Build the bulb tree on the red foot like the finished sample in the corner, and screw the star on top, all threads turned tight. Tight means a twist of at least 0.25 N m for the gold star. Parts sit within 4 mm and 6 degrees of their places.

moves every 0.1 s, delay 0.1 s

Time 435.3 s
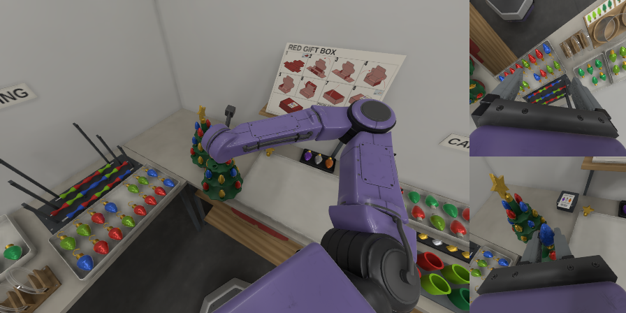C546 R493592363502556583600500497027e574549329 L363572277500600500404500473094e392522199 E472546

R471545480525498500500e428511509
R482544487515499500500e447516506
R492538493508499501500
R497527497
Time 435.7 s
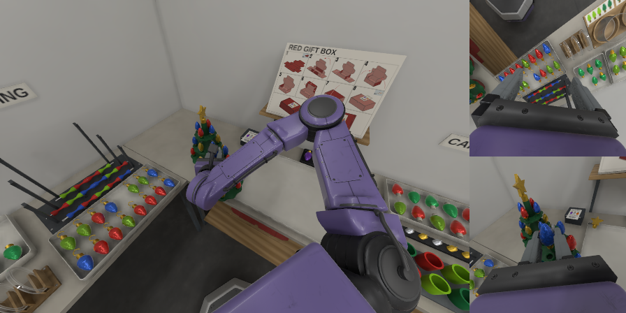C546 R482605356502527596600499498027e548552332 L363572277501600500404501473094e393522199 E472546

R500517499
hold
hold
hold
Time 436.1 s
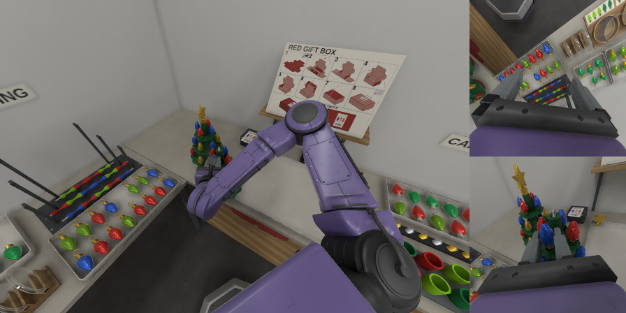C546 R481610356501525597600500499027e546553333 L363572277500600500404500473094e392522199 E472546

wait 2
R500501500
R499502501499501501500
R498503501
R499505501
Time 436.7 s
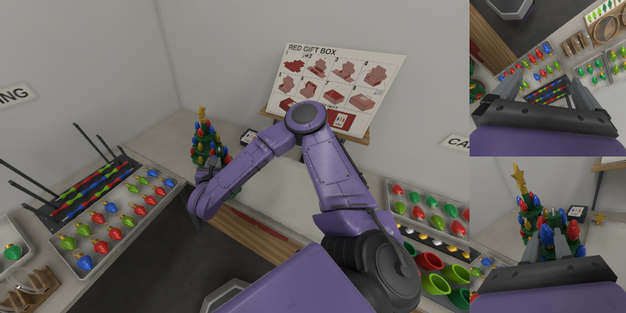C546 R481611356502526597600501498027e546554333 L363572277501600500404501473094e392522199 E472546

R499506500
R500508500
R500508500
R500508500
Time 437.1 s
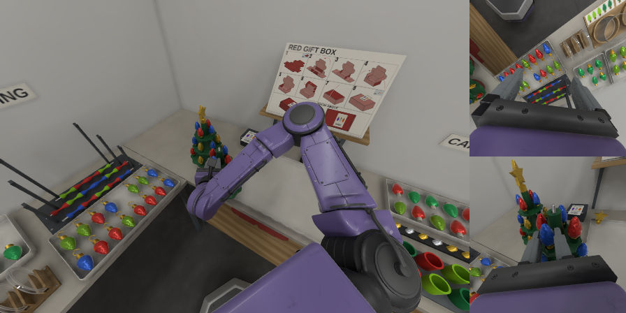C546 R481613356502525597600501498027e545555333 L363572277501600500404501473094e392522199 E472546

R500510499
R500507499
R500505499
hold
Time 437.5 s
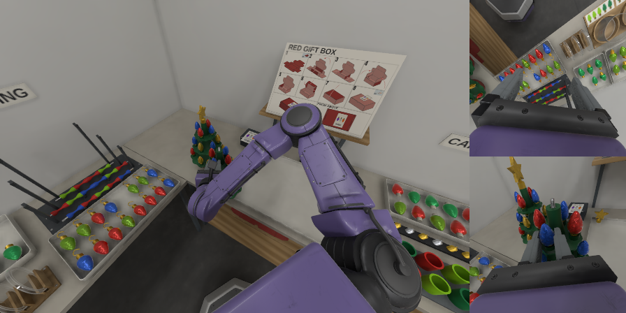C546 R481615356502526597600501498027e544555333 L363572277501600500404501473094e392522199 E472546

hold
hold
hold
hold
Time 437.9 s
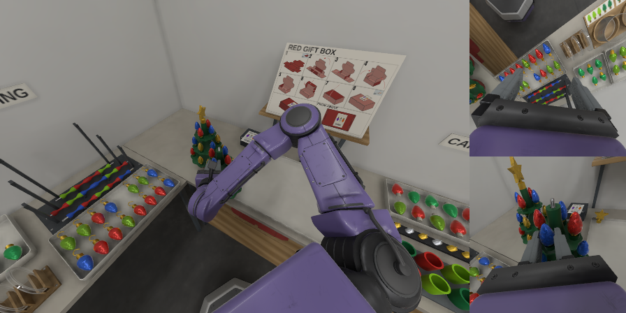C546 R481615356502525597600501498027e543556333 L363572277501600500404500473094e392522199 E472546

hold
hold
hold
hold
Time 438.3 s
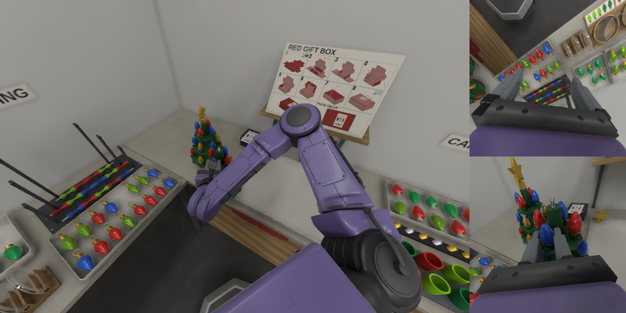C546 R481615356502525597600501498027e543556333 L363572277501600500404501473094e392522199 E472546

hold
hold
hold
hold
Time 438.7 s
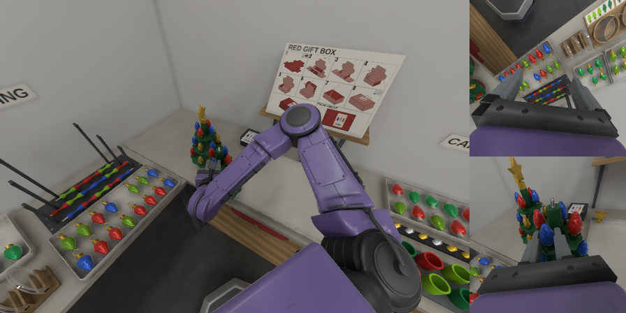C546 R481615356502525597600501498027e543556333 L363572277501600500404501473094e392522199 E472546

hold
hold
hold
hold
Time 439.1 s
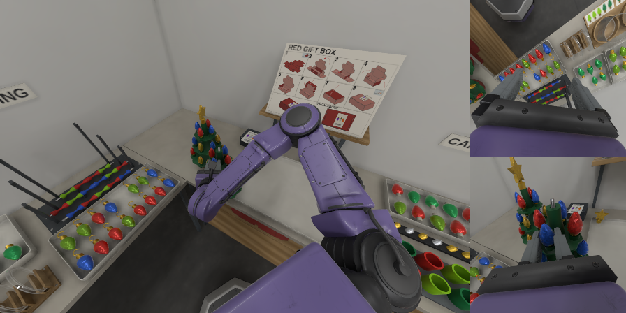C546 R481615356502525597600501498027e543556333 L363572277501600500404500473094e392522199 E472546

hold
hold
hold
hold
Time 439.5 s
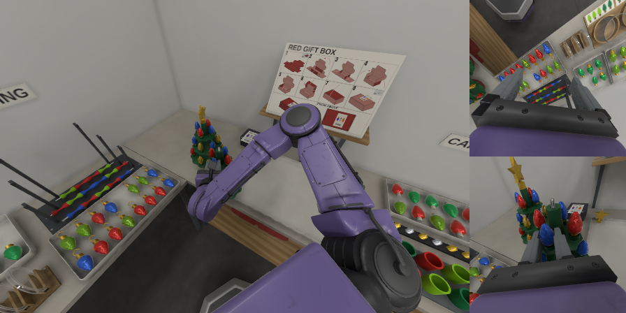C546 R481615356502525597600501498027e543556333 L363572277501600500404500473094e392522199 E472546

hold
hold
hold
hold
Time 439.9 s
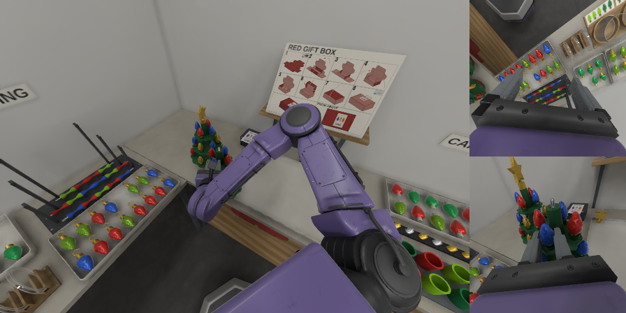C546 R481615356502525597600501498027e543556333 L363572277501600500404500473094e392522199 E472546

hold
hold
hold
hold
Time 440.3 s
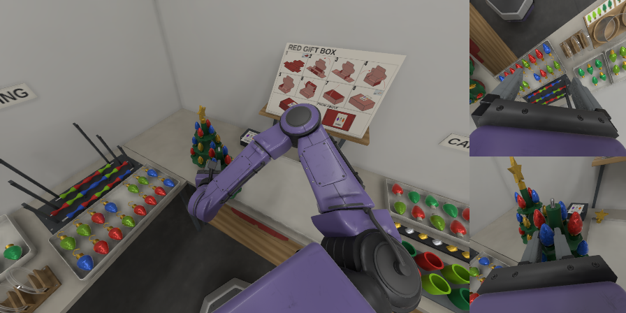C546 R481615356502525597600501498027e543556333 L363572277501600500404500473094e392522199 E472546

hold
hold
hold
hold
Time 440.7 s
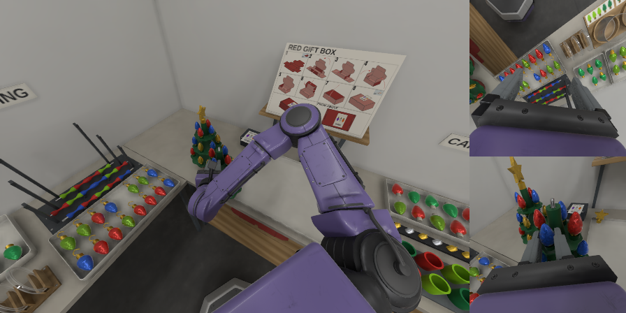C546 R481615356502525597600501498027e543556333 L363572277501600500404500473094e392522199 E472546

hold
hold
R501502499
R502502498e503503501
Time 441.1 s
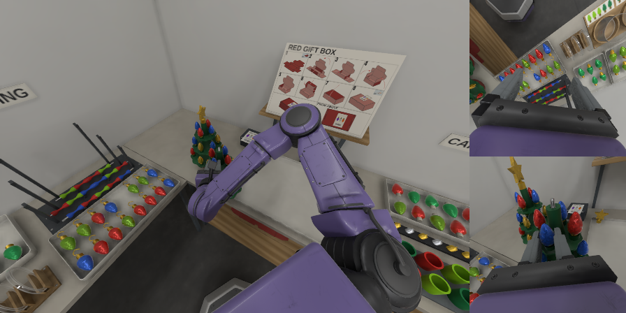C546 R481615356502525597600501498027e543556333 L363572277501600500404500473094e392522199 E472546

R503502498
R504502498
hold
R503502498499500500513
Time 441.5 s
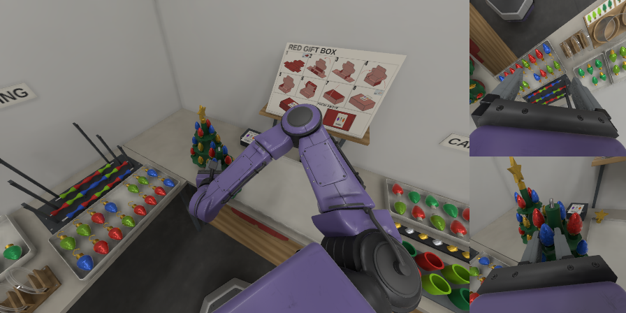C546 R482615356501525597600501498027e545556333 L363571277501600500404501473094e392522199 E472546

hold
hold
hold
R500498499500500500495
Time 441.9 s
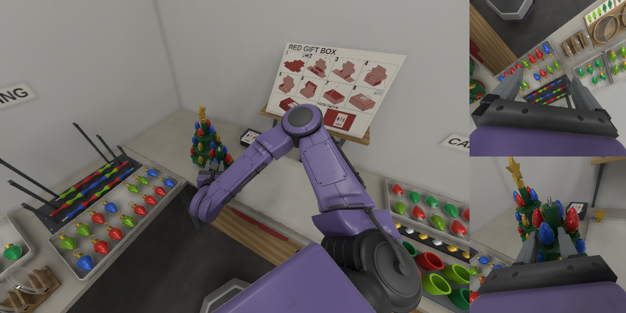C546 R482616355502526597600501498040e545556333 L363571277501600500404501473094e392522199 E472546

R500491496500501501500
R501483492499502502495
R505475488494507509500
R510470486490512516500e514478495
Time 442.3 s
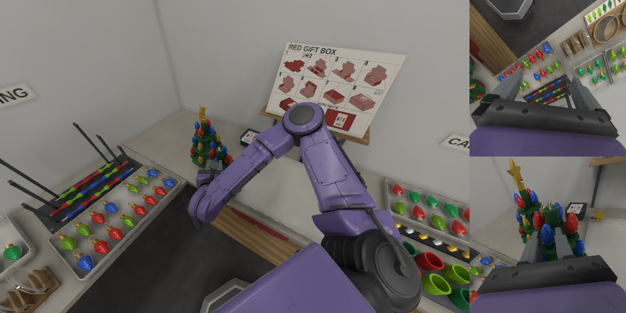C546 R482612354503527596600503496030e545553332 L363571277501600500404501473094e392522199 E472546

R515472487486518524500e521479495
R518478490484521529500e526483496
R520485494483523532500e531488496
R520490497483523533500e535493497
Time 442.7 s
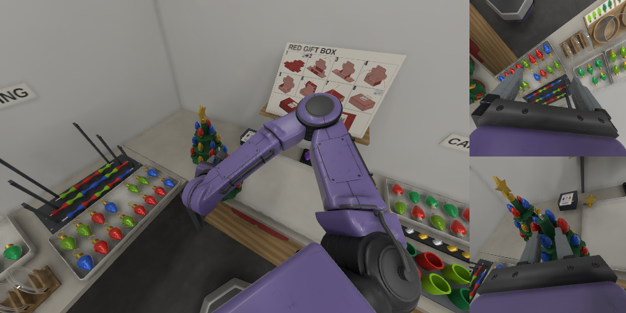C546 R487604350511544589593528475030e552548331 L363571277501600500404501473094e392522199 E472546

R519494500484523534500e538498497
R518495502485522535500e542505497
R517497505487522536500e545510497
R517499508487522536500e549517496
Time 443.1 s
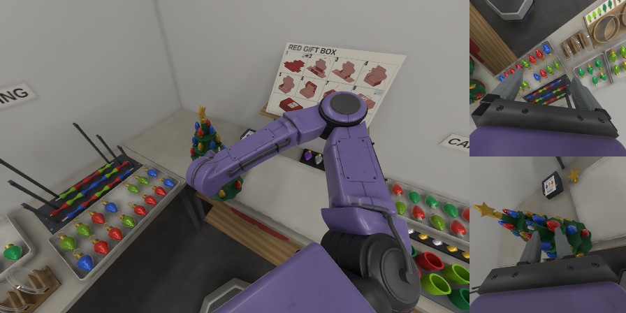C546 R493603351511562578568552449030e565548330 L363572277501600500404501473094e392522199 E472546

R516501512488521536500
R516502516489521537500
R516503520490520537500
R518504524490519538500
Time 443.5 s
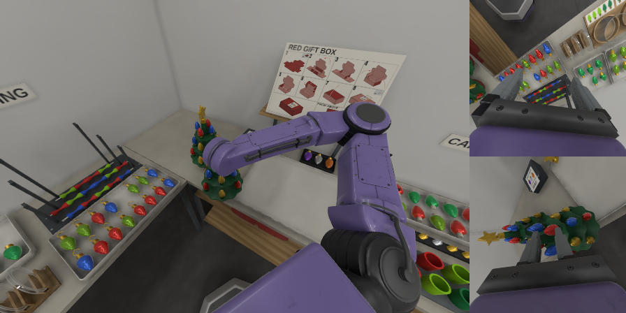C546 R497603354503572569537563432030e576552329 L363572277501600500404501473094e392522199 E472546

R522506527491518538500
R527508530491517538500
R533509531492516538500
R539511531492515538500
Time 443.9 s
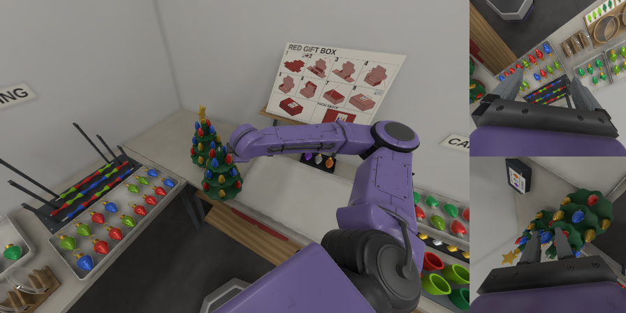C546 R505606363483577562491561421030e598563319 L363571277501600500404501473094e392522199 E472546

R546514527492514538500
R552518523492513538500
R556522517492512537500
R558527514491510536500
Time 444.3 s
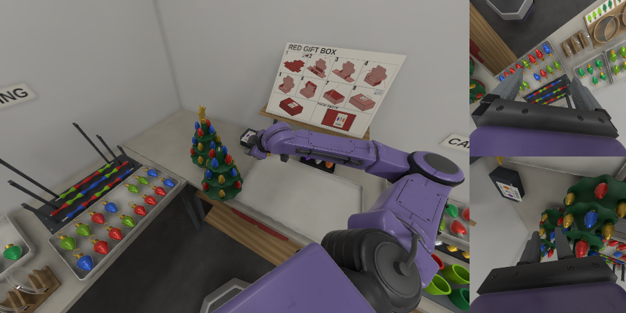C546 R520611371462571559459544420030e615573300 L363571277501600500404501473094e392522199 E472546

R557534515491509534500e528518435
R556539520491508532500
R553544529492507527500
R551546538493506523500
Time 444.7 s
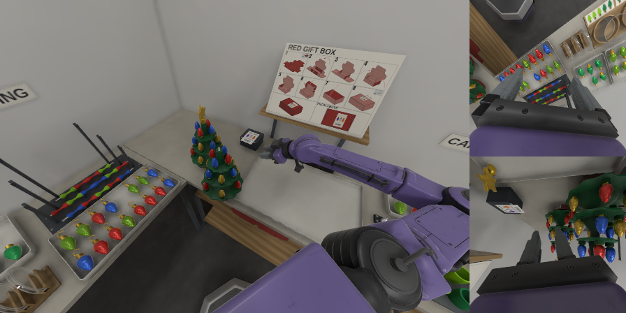C546 R536623376444561556441518421030e623578283 L363572277501600500404501473094e392522199 E472546

R546547545495504517500
R542546549496503512500
R537544549497502508500
R532541547498502505500
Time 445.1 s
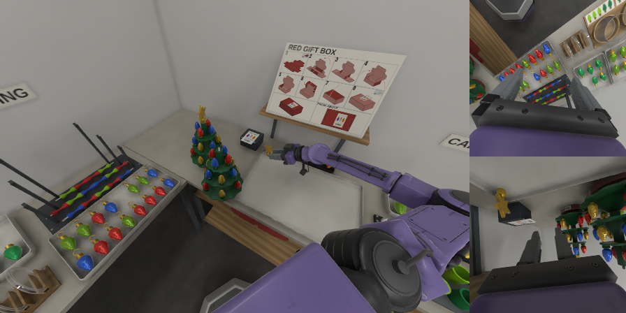C546 R550637389436554554437503423030e621581288 L363572277501600500404501473094e392522199 E472546

R526535541499501503500
R522528534
R519522528
R518518526
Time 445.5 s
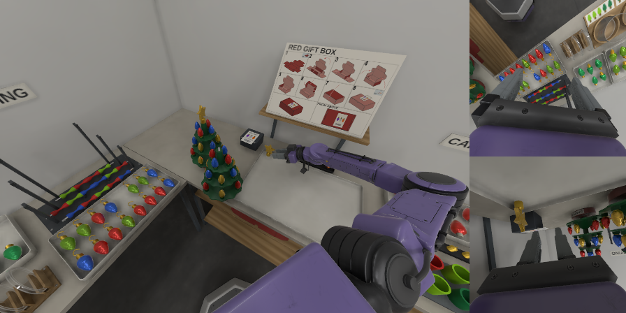C546 R557647400434553553437499423030e615577301 L363572277500600500404500473094e392522199 E472546

R519520528
R519525532501501500500
R516526532
R512523528
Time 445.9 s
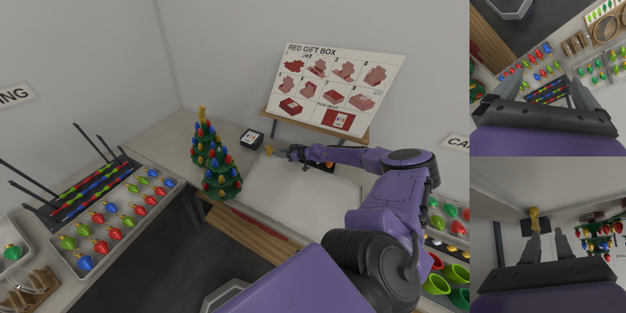C546 R563654409435553554436500423030e605573314 L363572277500600500404500473094e392522199 E472546

R507516520
R504509512
R502504505
hold
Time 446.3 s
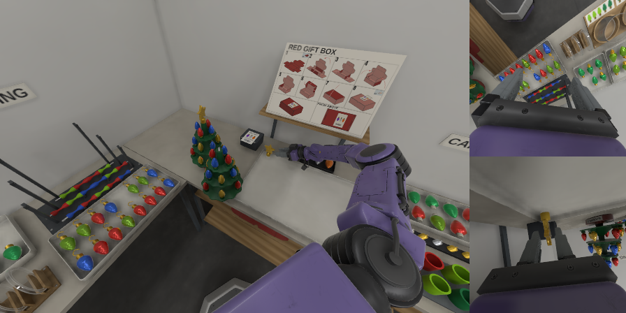C546 R565658414435553554436500423030e599576319 L363572277501600500404500473094e392522199 E472546

hold
R500500501
hold
hold
R495500507500497500500
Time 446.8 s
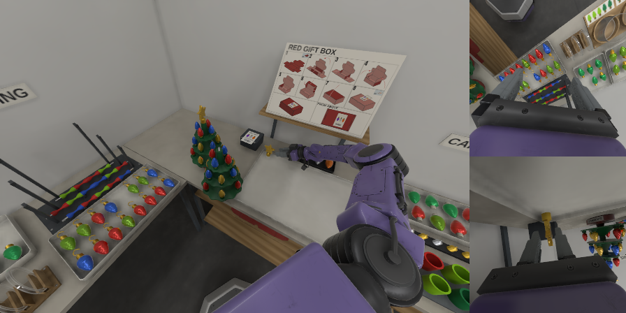C546 R565659415435553555436500423030e598576320 L363572277501600500404501473094e392522199 E472546

R488501514499495500500
R479503521499495500500
R472505524
R471505523
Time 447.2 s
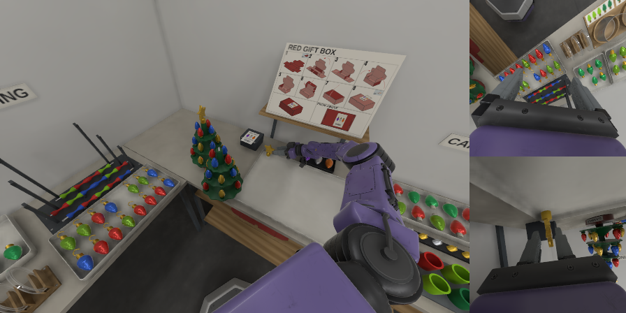C546 R561659420432553551440500420030e591580324 L363572277500600500404500473094e392522199 E472546

R474505519
R480503514
R485502510500500500470
R491501507
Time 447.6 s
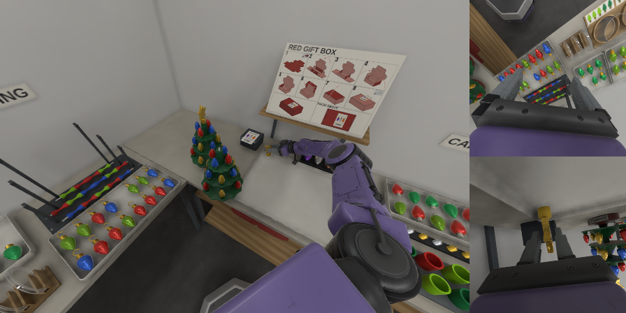C546 R554660425432553551440500420016e584584328 L363572277501600500404500473094e392522199 E472546

hold
hold
hold
R500499500
R500496499
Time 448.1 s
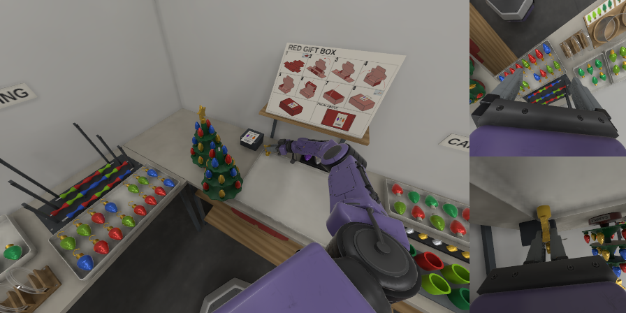C546 R552660426432553551440500420015e582585329 L363572277501600500404501473094e392522199 E472546

R499493495
R497491488
R494491476
R491492465
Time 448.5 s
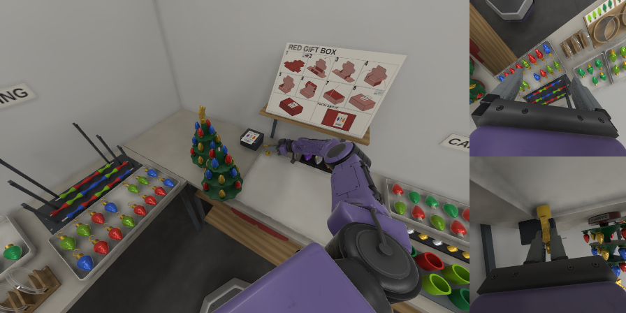C546 R552659424433553551440500420015e587580327 L363572277501600500404501473094e392522199 E472546

R489494455
R487496450
R486499448
R486501451
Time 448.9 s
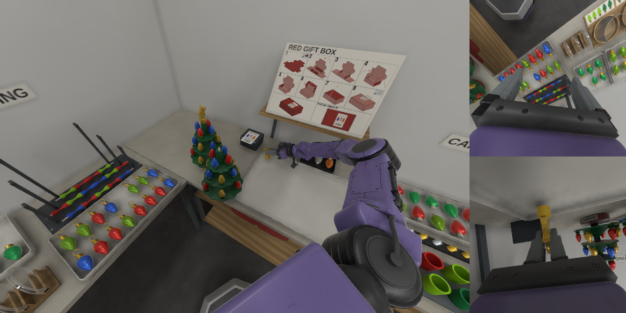C546 R549657411433553551439500421015e599573319 L363572277501600500404501473094e392522199 E472546

R488504459
R491507469
R494508481
R497509491
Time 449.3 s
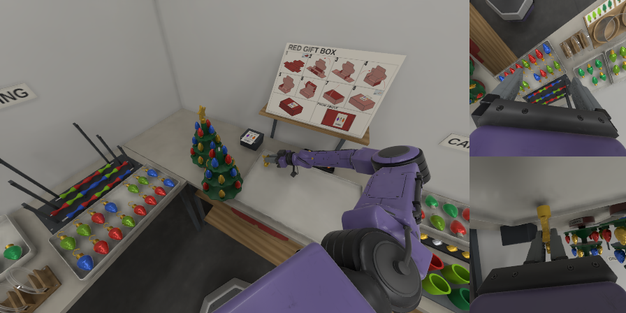C546 R546658399432553551440500420015e606573313 L363572277501600500404501473094e392522199 E472546

R499507496
R500506499500500500515
hold
hold
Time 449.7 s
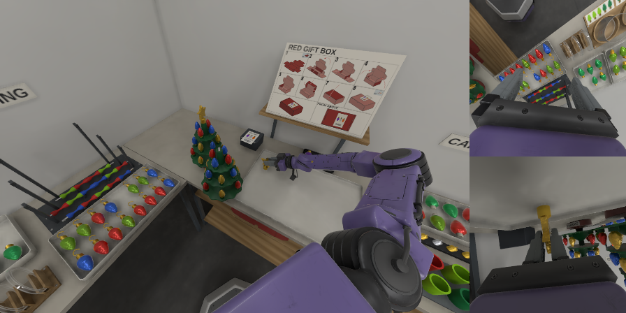C546 R545660398432553551440500420030e606574313 L363572277501600500404500473094e392522199 E472546

hold
R500500500499500499500
R499501499495500494500
R498502498490499487500e483473515
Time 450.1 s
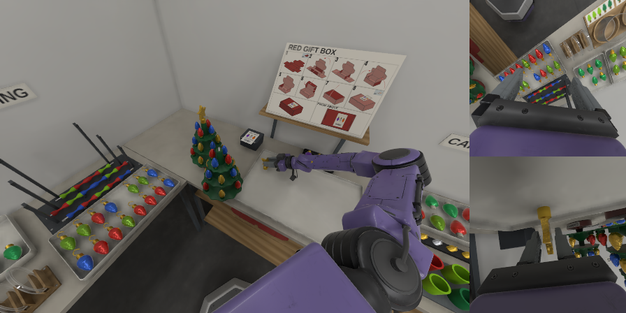C546 R545661397433555550440499420030e606574313 L363572277501600500404500473094e392522199 E472546

R499502498484499479500
R502502499479500472500
R508501500476501466500
R511500501474501462500e374435540
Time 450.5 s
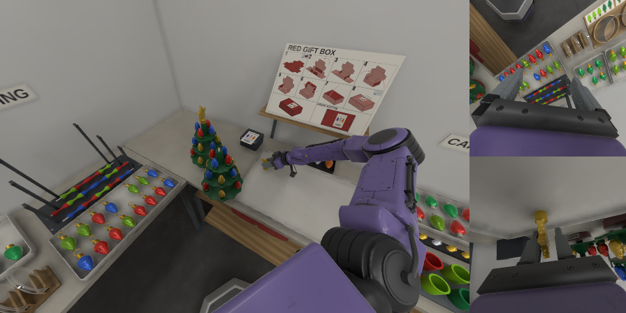C546 R544663396448577536441498419030e591558323 L363572277500600500404500473094e392522199 E472546

R510498502473501461500e365459531
R507497501474501462500
R502497500477500466500
R500498499480500471500
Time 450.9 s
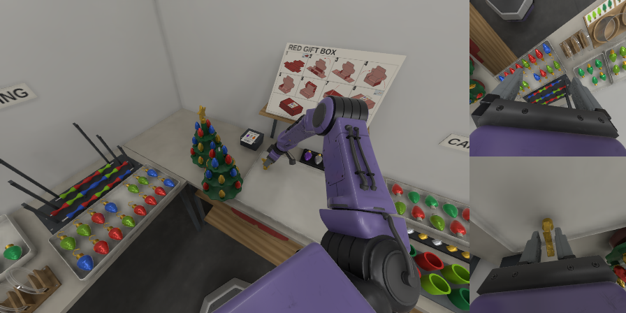C546 R548662397483598512440499420030e555548331 L363572277501600500404500473094e393522199 E472546

R499500498486500480500
hold
hold
hold
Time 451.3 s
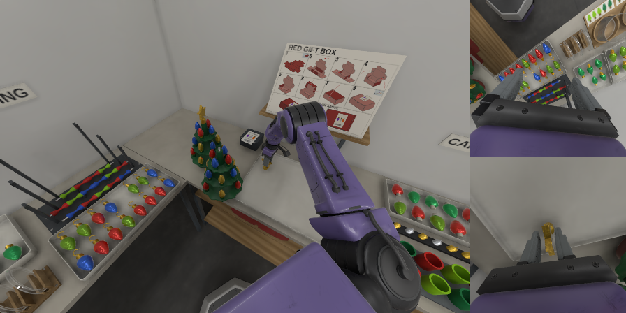C546 R547662396500600500439500420030e543553332 L363572277501600500404500473094e392522199 E472546

hold
hold
R497500501
R496501502500500500470
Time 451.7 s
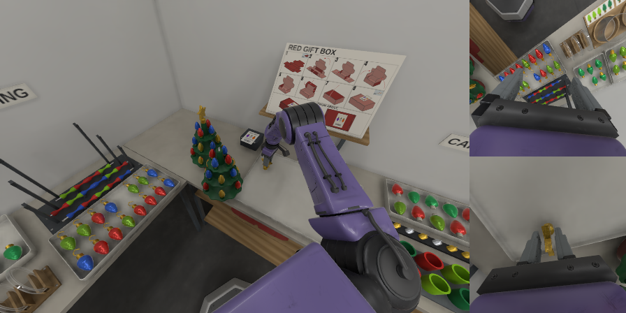C546 R547662396500600500439500420030e542553332 L363572277501600500404501473094e392522199 E472546

R496501502
hold
hold
R499499500
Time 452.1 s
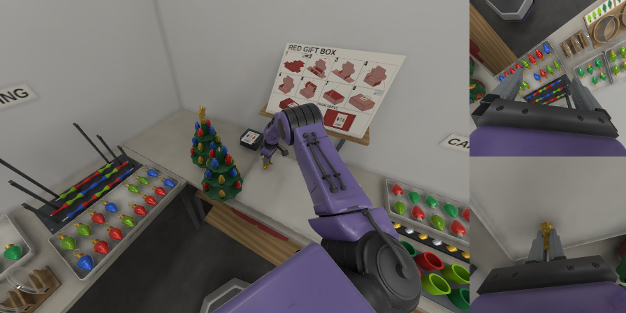C546 R546662397500600500439500420012e542554332 L363572277501600500404501473094e392522199 E472546

R499492500
R499480500
R500459500500499500500
R499439499500498500500
R497423497500496500500
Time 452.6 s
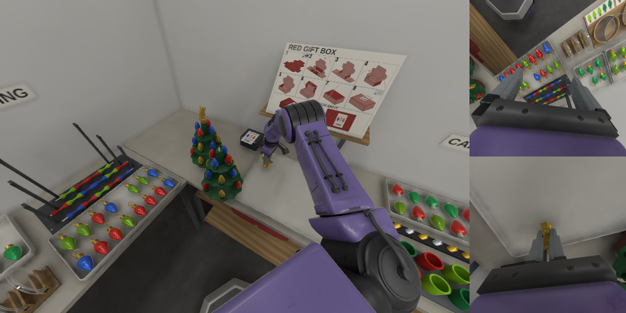C546 R546658396500600500440500420012e542550331 L363572277501600500404500473094e392522199 E472546

R494415496500493500500e499449474
R489413493500488500500
R484414490499483500500
R478419487499476500500
